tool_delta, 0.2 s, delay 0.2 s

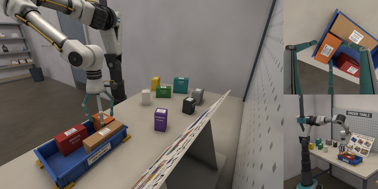R -202 353 515, -2 100 -3, -60 -4 -80, 88, tips 0 -61 199, 38 23 200, -38 23 200. Base. Camera 432, -2 41 91, 100 4 0

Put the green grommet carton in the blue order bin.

R501500483500500500499t500500500i500499500m500500500 B500500500
